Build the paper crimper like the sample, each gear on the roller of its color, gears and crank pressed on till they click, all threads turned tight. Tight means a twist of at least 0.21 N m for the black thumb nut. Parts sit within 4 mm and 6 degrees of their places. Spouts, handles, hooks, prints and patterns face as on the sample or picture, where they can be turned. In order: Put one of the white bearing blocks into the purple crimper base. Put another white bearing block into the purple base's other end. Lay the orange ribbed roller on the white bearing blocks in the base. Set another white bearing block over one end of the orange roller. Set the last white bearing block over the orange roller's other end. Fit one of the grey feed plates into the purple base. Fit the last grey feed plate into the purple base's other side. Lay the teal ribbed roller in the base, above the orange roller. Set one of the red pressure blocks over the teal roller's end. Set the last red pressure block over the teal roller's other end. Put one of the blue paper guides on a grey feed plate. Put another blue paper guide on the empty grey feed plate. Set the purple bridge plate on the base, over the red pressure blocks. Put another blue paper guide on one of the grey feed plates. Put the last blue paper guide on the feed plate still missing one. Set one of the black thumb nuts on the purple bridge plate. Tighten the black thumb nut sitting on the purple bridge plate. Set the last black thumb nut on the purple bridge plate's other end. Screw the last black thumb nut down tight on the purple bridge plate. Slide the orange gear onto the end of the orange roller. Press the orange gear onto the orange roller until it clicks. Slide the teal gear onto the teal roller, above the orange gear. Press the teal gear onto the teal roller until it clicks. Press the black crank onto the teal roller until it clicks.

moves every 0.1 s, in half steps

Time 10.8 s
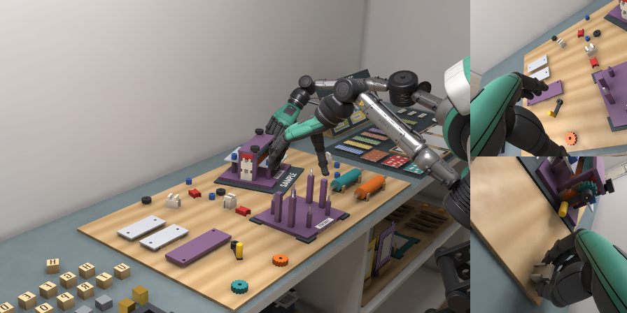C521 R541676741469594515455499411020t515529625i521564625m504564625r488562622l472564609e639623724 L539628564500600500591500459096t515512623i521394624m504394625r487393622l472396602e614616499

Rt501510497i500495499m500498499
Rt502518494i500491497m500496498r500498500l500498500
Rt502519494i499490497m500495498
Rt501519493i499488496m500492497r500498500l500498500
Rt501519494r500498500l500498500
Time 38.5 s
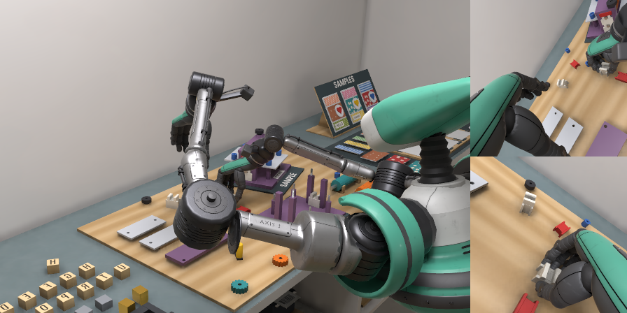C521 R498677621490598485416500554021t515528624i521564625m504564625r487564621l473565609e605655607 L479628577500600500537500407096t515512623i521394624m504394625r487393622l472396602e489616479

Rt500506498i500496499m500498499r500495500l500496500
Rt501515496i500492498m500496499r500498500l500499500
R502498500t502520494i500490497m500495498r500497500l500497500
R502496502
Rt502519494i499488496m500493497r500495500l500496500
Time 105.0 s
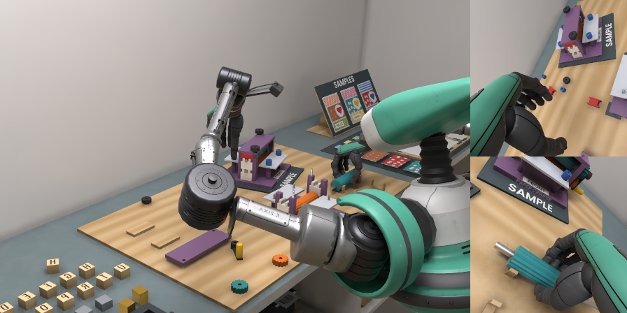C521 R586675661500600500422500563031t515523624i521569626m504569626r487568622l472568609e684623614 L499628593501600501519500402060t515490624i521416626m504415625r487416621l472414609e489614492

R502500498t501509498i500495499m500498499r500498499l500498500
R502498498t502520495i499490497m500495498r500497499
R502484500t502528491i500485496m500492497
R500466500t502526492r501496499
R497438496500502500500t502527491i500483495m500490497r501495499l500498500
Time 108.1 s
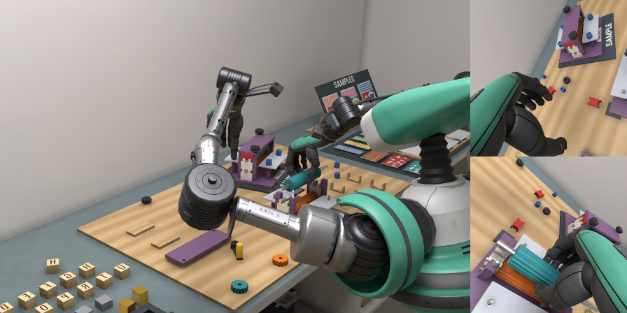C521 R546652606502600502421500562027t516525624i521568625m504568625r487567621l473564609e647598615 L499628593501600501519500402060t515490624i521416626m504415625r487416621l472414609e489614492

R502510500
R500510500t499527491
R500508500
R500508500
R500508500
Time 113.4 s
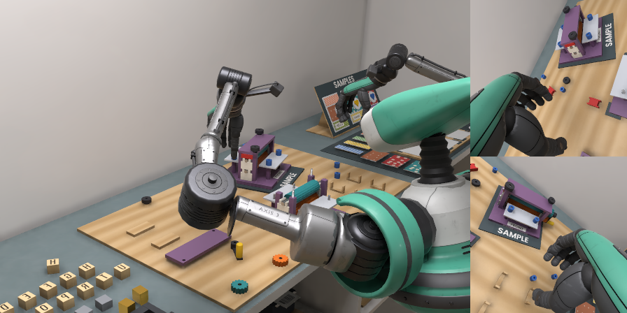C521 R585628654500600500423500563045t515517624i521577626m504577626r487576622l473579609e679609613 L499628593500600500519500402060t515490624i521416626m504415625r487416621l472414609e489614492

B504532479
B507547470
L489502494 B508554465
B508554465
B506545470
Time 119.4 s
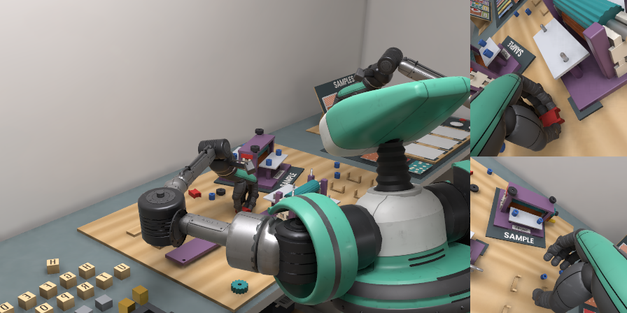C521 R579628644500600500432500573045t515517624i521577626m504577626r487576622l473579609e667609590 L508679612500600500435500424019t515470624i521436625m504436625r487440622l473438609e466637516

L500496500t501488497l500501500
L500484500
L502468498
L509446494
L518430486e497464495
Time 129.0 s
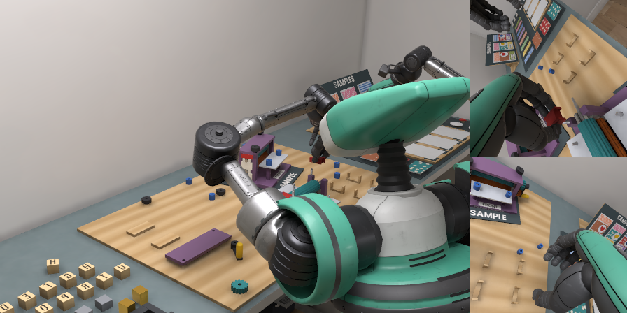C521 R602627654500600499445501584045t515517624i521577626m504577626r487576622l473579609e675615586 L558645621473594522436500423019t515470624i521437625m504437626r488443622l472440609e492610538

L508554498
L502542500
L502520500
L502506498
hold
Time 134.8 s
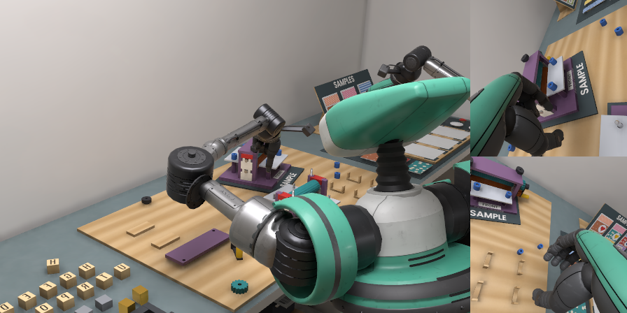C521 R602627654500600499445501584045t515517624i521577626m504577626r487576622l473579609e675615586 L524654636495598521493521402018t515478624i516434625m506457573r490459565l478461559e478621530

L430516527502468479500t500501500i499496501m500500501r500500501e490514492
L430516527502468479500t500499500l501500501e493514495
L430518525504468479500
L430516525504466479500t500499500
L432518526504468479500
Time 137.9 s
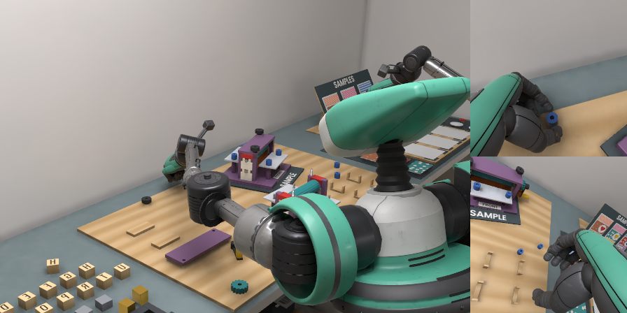C521 R602627654500600499445501584045t515517624i521577626m504577626r487576622l473579609e675615586 L467679659529587541581500442013t515473624i515434626m506457574r490459566l479461560e488638540

Lt499497500i500506500
Lt499497500i500506500
Lt500497500i501506500
Lt500496500i501506500
Lt501498500i501504499
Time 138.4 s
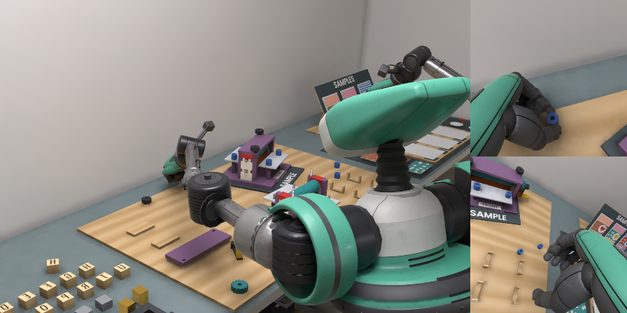C521 R602627654500600499445501584045t515517624i521577626m504577626r487576622l473579609e675615586 L467679659529587541581500442007t515471625i516441626m506457574r490459566l479461560e489638541

Lt501492498i501508497m500500498r500500498l500500498
Lt501487496i502513495m500500497r500500497l500500497
L500498498t501485496i502513495m500500497
L500486498t501485496i502514495m500500497r500500497l501500497
L502472498m500500497r500500497
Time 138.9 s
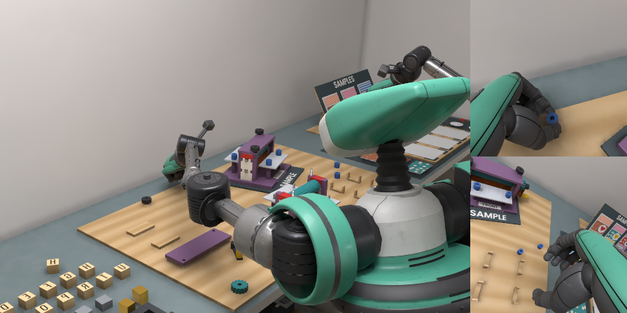C521 R602627654500600499445501584045t515517624i521577626m504577626r487576622l473579609e675615586 L467677659529586541581500442005t515469624i516442625m506456570r490460562l479461556e488638540

L511452492500504500500m500500497l501499498
L521440481500510500500m500500497r500500497l500500498
L539444463500520500500e448476454
L561458449500528500500m500500497r500499497l500500498e438482439
L574470436500534500500
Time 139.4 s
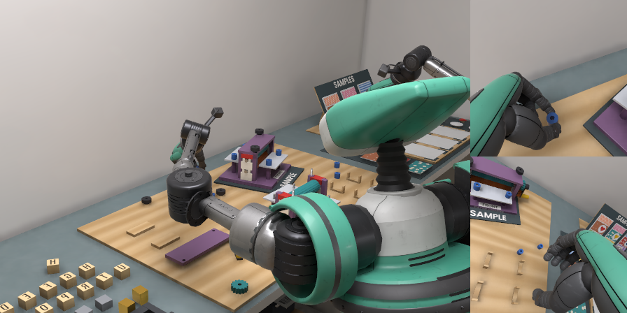C521 R602627654500600499445501584045t515517624i521577626m504577626r487576622l473579609e675614586 L477665651534587536572501430005t515469624i516442626m506456566r490459558l479461553e479633532

L578472433500536500500m500500497r500499498l500499498
L580472432500536498500
L582472432498538498500m500499498r499499498l500499499
L582472432498538498500e473494459
L582472432500538500500e478492464
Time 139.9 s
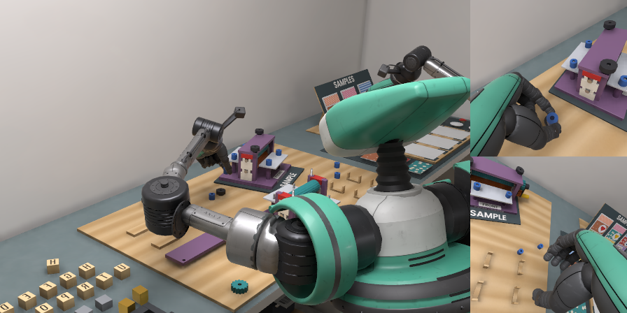C521 R602627654500600499445501584045t515517624i521577626m504577626r487576622l473579609e675614586 L497658633543587524547501412006t515469624i516442626m507455563r490458556l478459551e468632519

L582472432500538500500m500500499r500499499l500499499e481494467
L582472434500538498500e486496472
L580472434498538498500
L580470434498538498500
L577476437498536498500
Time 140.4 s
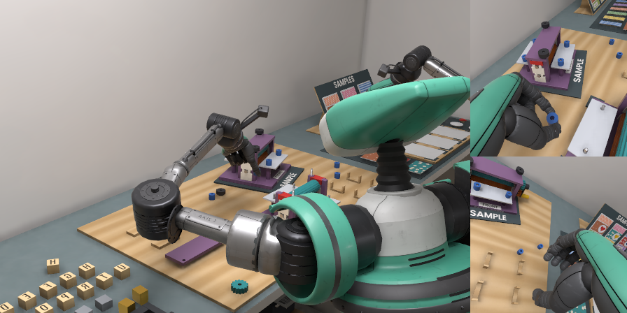C521 R602627654500600499445501584045t515517624i521577626m504577626r487576622l473579609e675614586 L518651615549587509517501401005t515469624i516442626m507455563r490457555l478458550e464631512

L570484445500532498500
L553510458500524498500
L533540473500516500500
L516548487e496516493
L505540495e497510495
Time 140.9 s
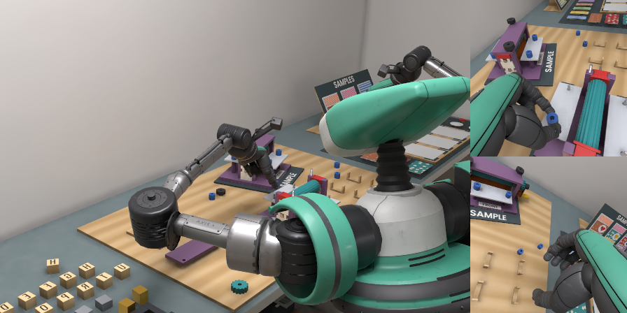C521 R602627654500600499445501584045t515517624i521577626m504577626r487576622l473579609e675614586 L527657607549587501502501400005t515469624i516442626m507455563r490457555l478458550e463634509

L502522500
L500510500
hold
hold
hold
L500502502498500498500
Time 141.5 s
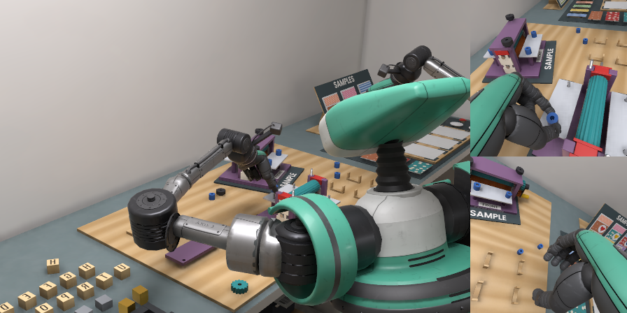C521 R602627654500600499445501584045t515517624i521577626m504577626r487576622l473579609e675615586 L527659607549587502502501400005t515469624i516442626m507455563r490457555l478458550e463635509

L501508504
L501510504
L500510502
L500510500
L500510498
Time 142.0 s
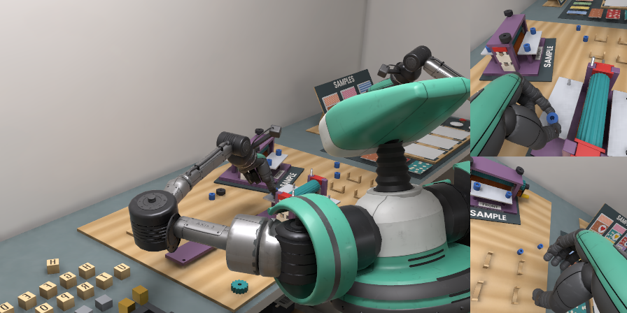C521 R602627654500600499445501584045t515517624i521577626m504577626r487576622l473579609e675615586 L527662608550587501502500400005t515469624i516442626m507455563r490457555l478458550e463636510

L500510498
L500510500
L502510500500500498500t500492498i501507498
L502508500t500501500i500501500
L500506498i500499500
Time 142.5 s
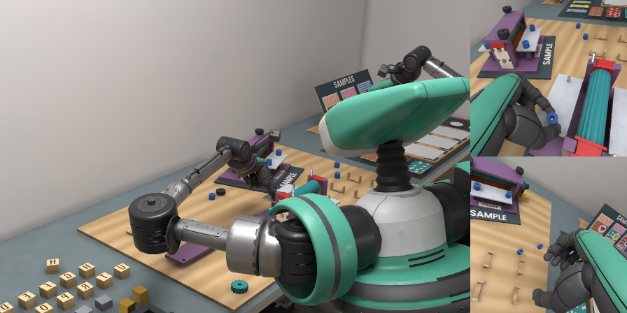C521 R602627654500600499445501584045t515517624i521577626m504577626r487576622l473579609e675615586 L528665608551586500502500400007t515471624i516441626m507455563r490457555l478458550e463637509

Lt500502500i500499500
Lt500502500i500498500
Lt500503500i499497500
L500500500t500505500i499491499m500501504r500501504l500501503
Lt500503500
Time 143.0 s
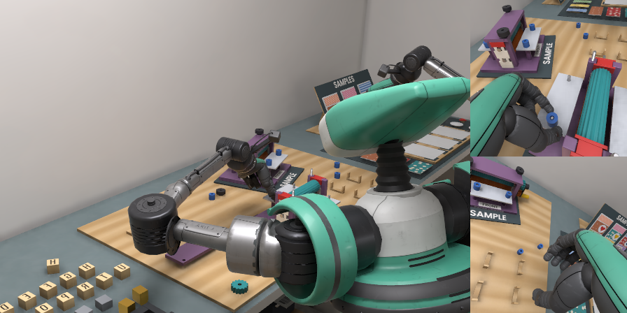C521 R602627654500600499445501584045t515517624i521577626m504577626r487576622l473579609e675615586 L527665608551586500502500400014t515475625i515435625m507456565r490458557l478459552e463638509

Lt500501500m500501508r500502507l501502506
Lt500499500i500498500m500500505r500501504l501501503
L502494500m500499504
L502478500m500500502r500500502l500500502
L500458498t500502500i500499500m500500502l500500503
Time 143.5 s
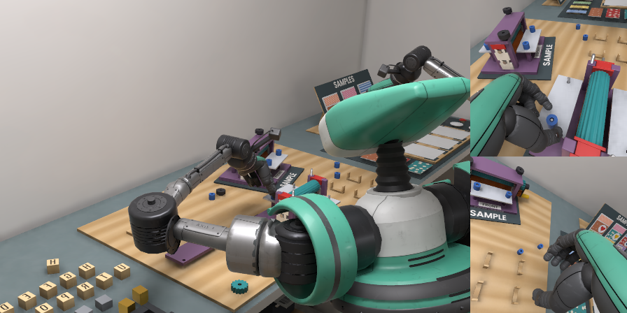C521 R602627654500600499445501584045t515517624i521577626m504577626r487576622l473579609e675615586 L528662608551586500502500400016t515475624i515431625m507456571r490459563l478460557e463637509

L499434496m499500502r500500502l500500502
L494426501501500504500m499500502r500500502l500500502e504464507
L480438512500498508500m500500502
L458470525497494517500l501500501
L439506539497490523500m500500501r500500501
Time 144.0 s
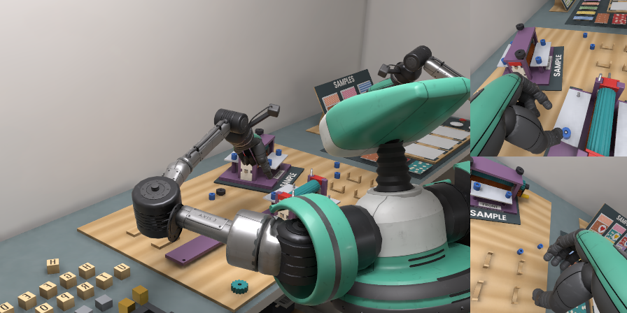C521 R602627654500600499445501584045t515517624i521577626m504577626r487576622l473579609e675615586 L521650611544590501505499400018t515477624i515430625m506457574r490459565l479460559e464630512

L426532548496486529500
L419544553496486531500
L416546556497486533500e519490531
L414546557497486533500e521490534
L418546556497486533500e524492536
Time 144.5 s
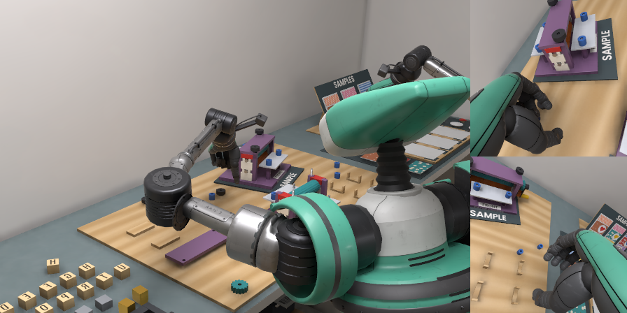C521 R602627654500600499445501584045t515517624i521577626m504577626r487576622l473579609e675614586 L500661625518598501517498401018t515477624i515430625m506457574r490459566l479460560e469628519

L423546553498486531500
L434538546499488527500
L450526533498490521500
L470518521499494515500
L486508509
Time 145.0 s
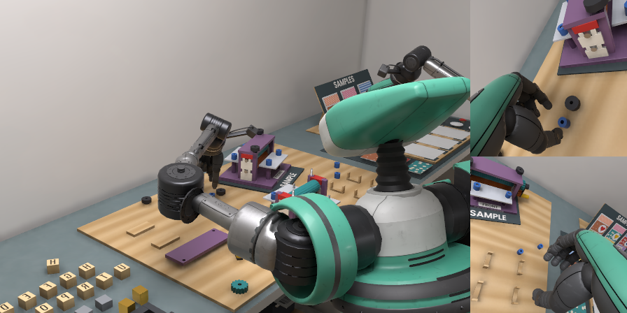C521 R602627654500600499445501584045t515517624i521577626m504577626r487576622l473579609e675615586 L486669634500600500525500403018t515477624i515430625m506457574r490459566l479460560e474628527

hold
hold
hold
L502508500
L502520500
L502534498
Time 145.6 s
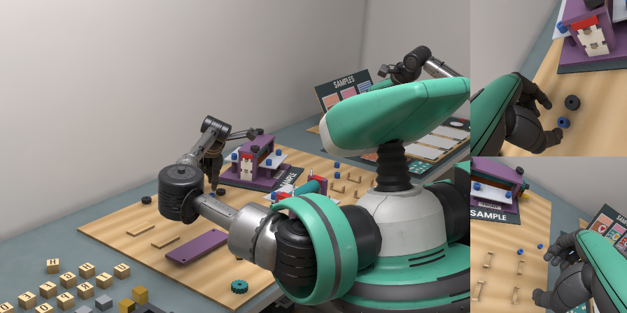C521 R602627654500600499445501584045t515517624i521577626m504577626r487576622l473579609e675615586 L486671634499600500525500403018t515477624i515430625m506457574r490459566l479460560e474629527

L500540498t500497500i500502500
L500536498t500495500i500504500
L500528500t500495500i500504500
L500514500t500495500i500504500
Lt500495500i500504500
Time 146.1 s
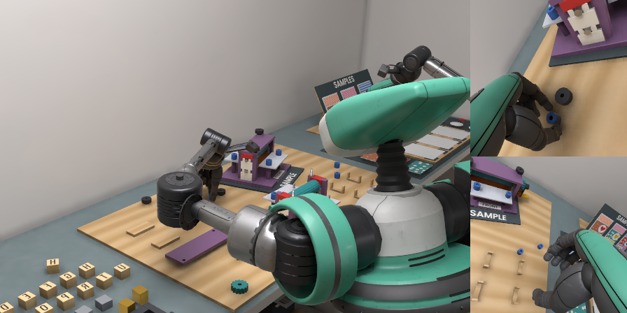C521 R602627654500600499445501584045t515517624i521577626m504577626r487576622l473579609e675615586 L486679634499600500525500403011t515471624i515433625m506457574r490459566l479460560e474633527

Lt500496500i500504500
Lt500496500i500504500
Lt500496500i500505500
Lt500495500i500505500
Lt500497499i500503499
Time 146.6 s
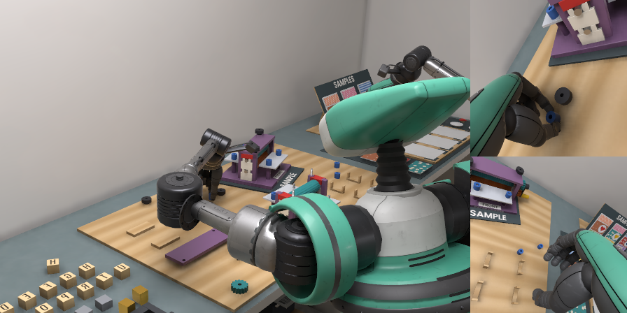C521 R602627654500600499445501584045t515517624i521577626m504577626r487576622l473579609e675615586 L486679634499600500525500403005t515467625i515438626m506457574r490459566l479460560e474633527

Lt501491497i502508497m500500498r500500498l500500498
Lt501486495i502513495m500500497r500500497
Ll500500497
Lt502486495i502514495m500500497r500500497
Lm500500497r500500497l501499498
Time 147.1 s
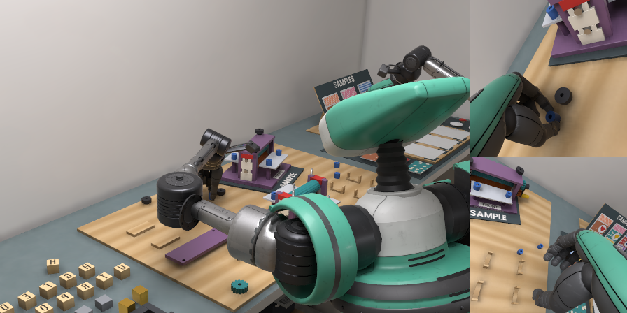C521 R602627654500600499445501584045t515517624i521577626m504577626r487576622l473579609e675615586 L486679634499600500525500403003t515465624i515439625m506456571r490460563l479460557e474633527

Lm500500497l501499498
L502496500m500500497r500500497l501499498
L502486500e500488500
L502470500i502513496m500500497r500499497l500500498e502480498
L507448494500502500500
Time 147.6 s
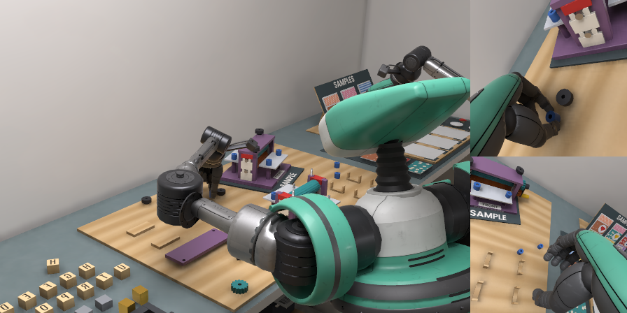C521 R602627654500600499445501584045t515517624i521577626m504577626r487576622l473579609e675615586 L486676634499600500525500403003t515466624i516439625m506456567r490459559l479459554e474631527

L518430486500506500500m500500497r500499498l500500498
L539434471500516500500
L559442459500526500500
L575450448500532498500i502514495m500499498r499499499l500499499
L580450445500534498500e484480473
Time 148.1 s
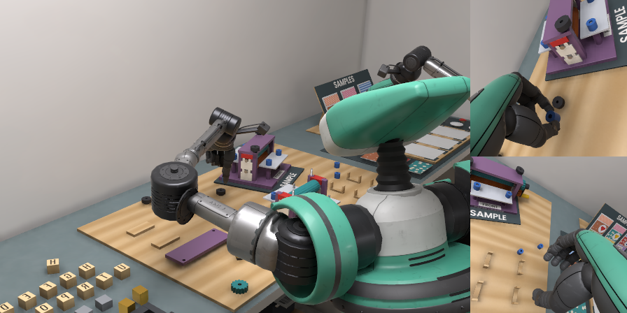C521 R602627654500600499445501584045t515517624i521577626m504577626r487576622l473579609e675614586 L497661626500600501509501400003t515465624i515439625m506456564r490458557l479459552e471626522

L582452442500534500500e487478476
L584452444500534500500e492480483
L584452444500534498500
L582452444498536498500
L582456442498536498500
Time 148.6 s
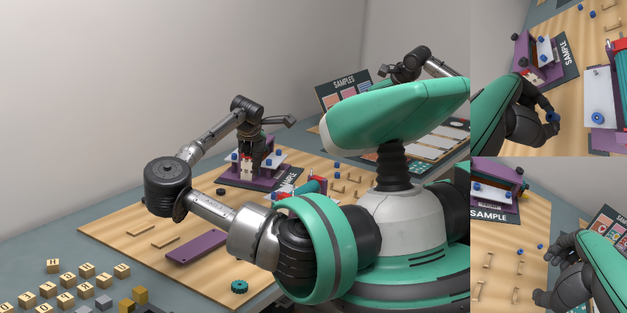C521 R602627654500600499445501584045t515517624i521577626m504577626r487576622l473579609e675614586 L518649612500600501480501402003t515465624i515439625m506455563r490458556l478458551e469621518

L584458444500536498500
L588472441500536498500e505488503
L590492441500536500500e502492502
L586518441500536500500
L579538447500534498500
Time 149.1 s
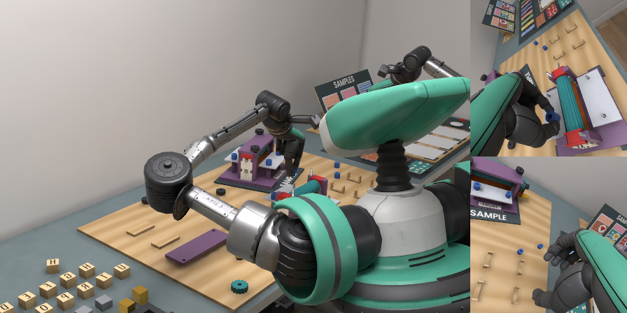C521 R602627654500600499445501584045t515517624i521577626m504577626r487576622l473579609e675615586 L540645597500600502450501413003t515465624i515439625m506455563r490458556l478458551e469620518

L562554456498528498500
L547560470498520498500
L527554482500512500500
L511540494
L502520498
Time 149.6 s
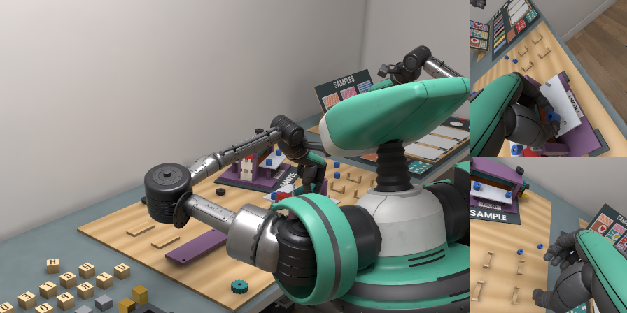C521 R602627654500600499445501584045t515517624i521577626m504577626r487576622l473579609e675615586 L550658590500600501437501422003t515465624i515439625m506455563r490458556l478458551e469626520

hold
hold
hold
L498502500
L498506498
L497510496
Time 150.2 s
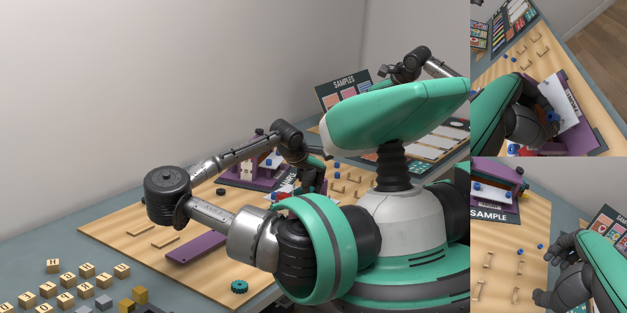C521 R602627654500600499445501584045t515517624i521577626m504577626r487576622l473579609e675615586 L550660590500600501437501422003t515465624i515439625m506455563r490458556l478458551e469627519

L497510496e497498495
L498510498
L500510498
L502510500
L500510500
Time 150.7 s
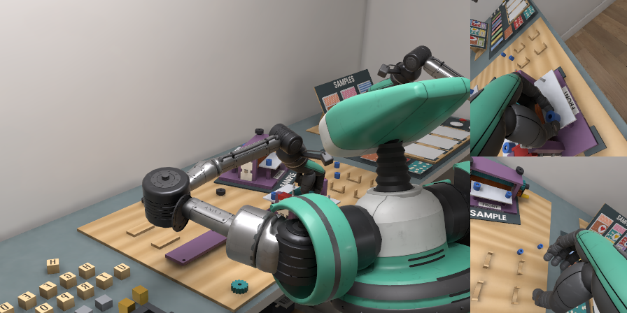C521 R602627654500600499445501584045t515517624i521577626m504577626r487576622l473579609e675615586 L550662590500600501437501422003t515465624i515439625m506455563r490458556l478458551e468628519

L500510500
L500510498t501493498i501508498
L500510500t500499500i500501500
L500508500t500501500i500499500
Lt500501500i500499500
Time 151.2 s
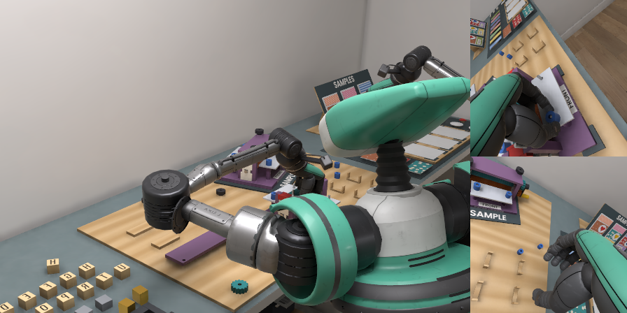C521 R602627654500600499445501584045t515517624i521577626m504577626r487576622l473579609e675615586 L550665590500600501437501422006t515467624i515438625m506455563r490458556l478458551e468629519

Lt500502500i500498500
Lt500502500i500497500
Lt501506500i500494500m500500502r500501502l500501501
Lt500506500i499496500m500501507r500501504l500500503
Li500498500m500500507l500501503
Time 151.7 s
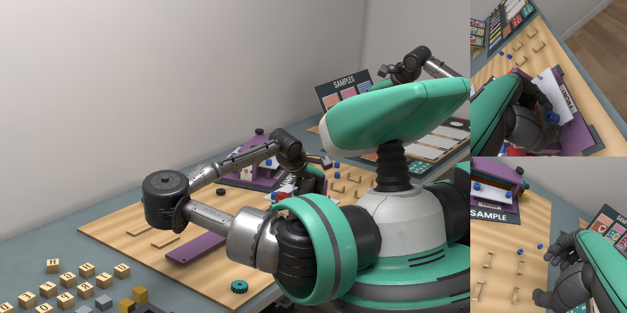C521 R602627654500600499445501584045t515517624i521577626m504577626r487576622l473579609e675615586 L550665590500600501437501422014t515473624i515432626m506456567r490459559l478459553e468629519

Lr500501506l501503504
R495500495t500496500i500504500m500504500r500505500l500504500 L500494500m500499503l501502505
R485502487t500491500i500510500m500510500r500510500l500510500 L500482500r500501505
R468504474502498500500t500487500i500513500m500513500r500513500l500510500 L498464498m500500502r500500502
R446508458502496500500 L493442497500498500500m500500502r500500502l500500501
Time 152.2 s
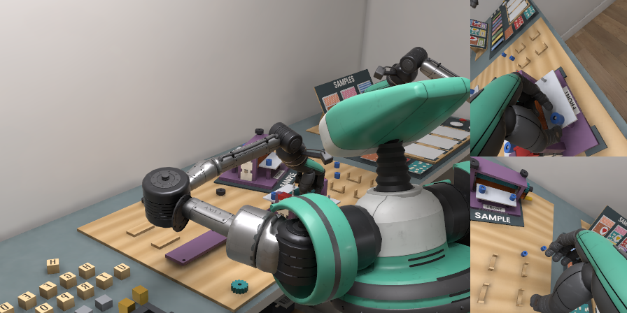C521 R598628651500600500445500583066t515507624i521588626m504588626r487588622l472590609e674615586 L549660589500600501437501422016t515474624i515432626m507455571r490460565l479461559e468628519

R429512443500494500500r500505500l500502500 L479432496500492500500l500500501
R417514433498494500500l500502499 L453438489500484500500e487470468
R410514429500494502500l500502499e474476512 L425450485500478500500m500501501e477478448
R407514427500492502500e468472513 L408456480500474500500e472486434
R407512427500492500500e460468514 L402460479498472500500m500501501
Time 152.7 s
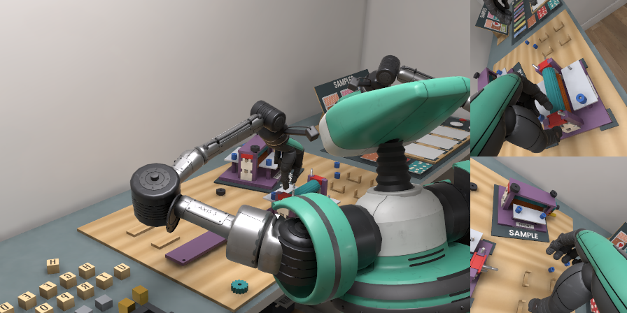C521 R576632634500600500440500580072t515503624i521590626m504590626r487591622l473589609e669610589 L533646586500600502451502413015t515474624i515432626m507456573r490460566l478461560e464622509

R409516427498494500500e453472518 L400464480498470500500
R410516429500494500500e446470517 L400464482500468500500
R410520429500494500500e442470516 L398464480500468502500
R409520427500494500500e436468515 L397466478498470502500
R411522426498494502500e431470512 L397468478498470500500
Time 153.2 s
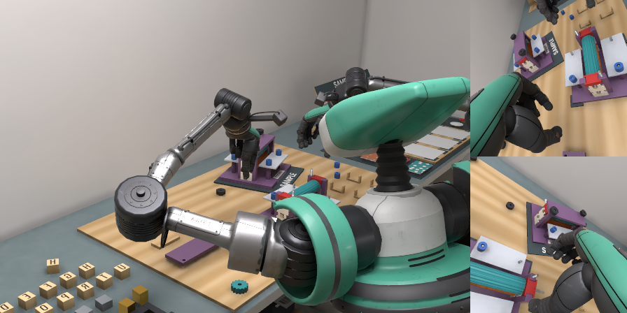C521 R552636616501600500436500577072t515503624i521590626m504590626r487591622l473589609e654602593 L507637581500600501477501403015t515474624i515432626m507456574r490460566l478461560e459622493

R412524428498492502500e427474511 L398470480500470500500
R412530430500492500500e420476508 L398476480500470500500
R410530431500492500500e415478505 L396476479500470502500
R412534430500494502500e413482502 L396478479500470502500
R414536430500494502500e410488498 L396482479498470502500
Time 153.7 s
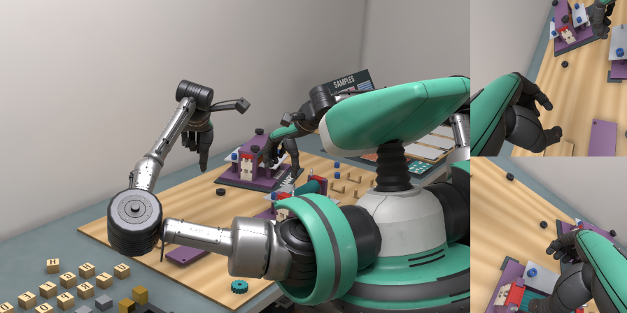C521 R529645598501600501432500573072t515503624i521590626m504590626r487591622l473589609e633596595 L480631576500600501503501400015t515474624i515432626m507456574r490460566l478461560e458622481

R414536432500494502500e407490493 L396484479498470500500
R414540432498494500500e403496487 L394488479500468500500
R414540432500494500500e405500483 L394488479500468502500
R416542432500494500500e404508479 L397490478500470502500
R417542433500492502500e407510474 L406488481500474502500
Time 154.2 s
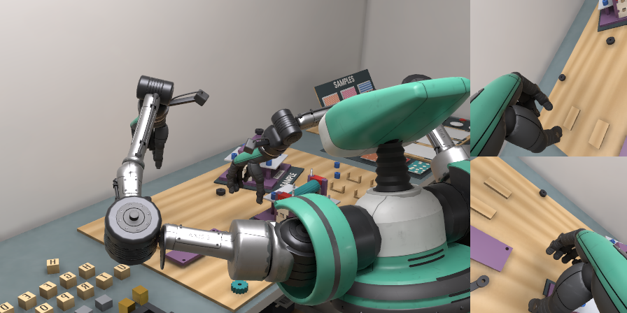C521 R507655582501600500428501569072t515503624i521590626m504590626r487591622l473589609e608595592 L454628571500600501530501405015t515474624i515432626m507456574r490460566l478461560e458623475

R417544433500492502500e408514468 L423492483498478500500
R415542434500494502500 L445494489498484500500
R417542435500494502500e411550474 L466498493500490502500
R422540441500494502500e421572484 L483498497
R437534450e430578488
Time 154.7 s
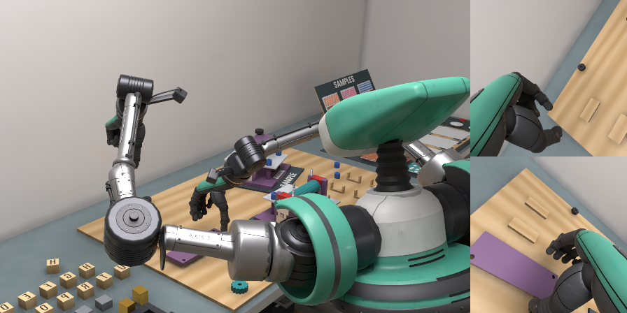C521 R486666566501600501424500565072t515503624i521590626m504590626r487591622l473589609e585605585 L443627569499600501540501408015t515474624i515432626m507456574r490460566l478461560e458623474

R453524463500498502500e452564487 L502498502500500500500
R471514477500498502500e472542492
Re489518496
hold
R500498500
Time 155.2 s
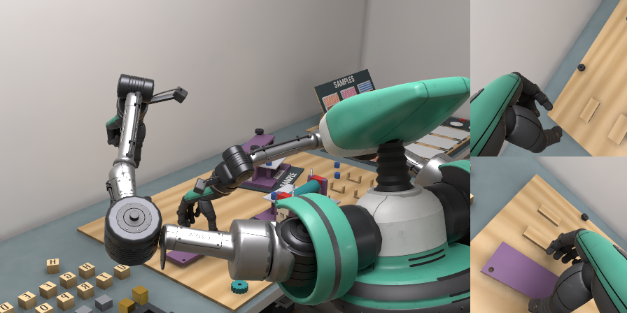C521 R481669562500600501423500564072t515503624i521590626m504590626r487591622l473589609e578615583 L443627569500600501540501408015t515474624i515432626m507456574r490460566l478461560e458623474

R500500500 L500498500
R500504500
R500512500
R502522500e497524507
R502534500e496544511
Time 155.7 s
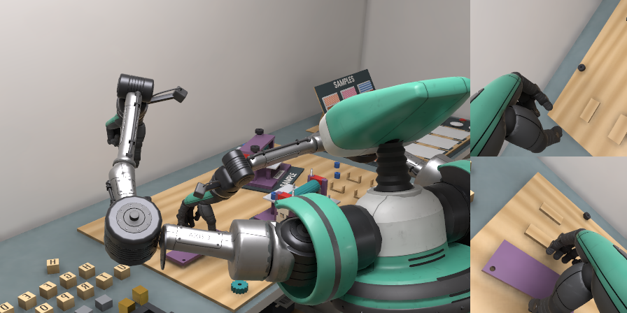C521 R481672562500600501423499564072t515503624i521590626m504590626r487591622l473589609e577616583 L443627569500600501540501408015t515474624i515432626m507456574r490460566l478461560e458623474

R502540502e499548513
R500534502e500538508
R500524500t500505500i500496500m500496500r500496500l499498500e499530504
R500512500t500506500m500495500r500495500l499497500e499526504
Rt500506500i500496500m500495500r500495500l499498500e498520502
